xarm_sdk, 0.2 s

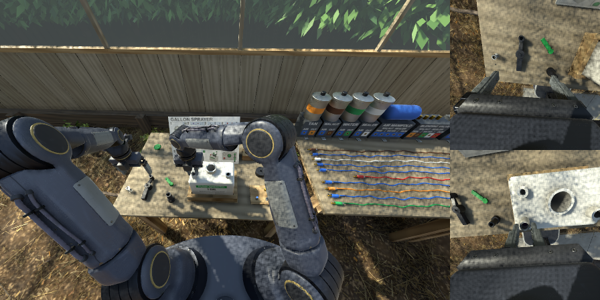R 427 148 210, 0 0 -100, -4 -100 0, 24. L 439 417 195, 0 0 -100, 0 -100 0, 110. Base. Head 0 49. Camera 51 2 797, 66 0 -75, 0 -100 0
right.set_servo_cartesian([427.0, 147.8, 209.9, 179.9, -0.2, -2.0])
right.set_gripper_position(188)
left.set_servo_cartesian([439.3, 416.6, 195.1, 179.9, 0.1, 0.0])
left.set_gripper_position(850)
base.move(0.0, 0.0, 0.0)
head.move(0.0, 48.8)

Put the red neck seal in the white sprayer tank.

right.set_servo_cartesian([440.0, 113.9, 231.1, 179.8, -0.2, -2.0])
right.set_gripper_position(497)
left.set_servo_cartesian([439.3, 416.9, 194.9, 179.8, 0.1, 0.0])
base.move(-0.1, 0.1, 0.0)
